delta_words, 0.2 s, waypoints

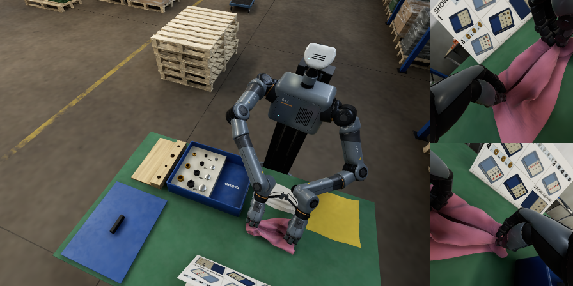R 230 1105 450, 0 100 0, -44 0 -90, 0, tips 17 43 124, 25 58 124, 6 53 126, -13 49 121. L 387 1129 396, 0 100 0, 41 0 91, 0, tips 17 -46 123, 25 -62 124, 6 -61 124, -13 -57 121. Base. Camera 1985, 2 76 65, 100 -3 0

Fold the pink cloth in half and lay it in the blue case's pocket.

R near 1 open 1t501512496i499496499m500494497r500500500 L down 1 tipaway 0t501493497i500504499m500503499r500499500 B500500500
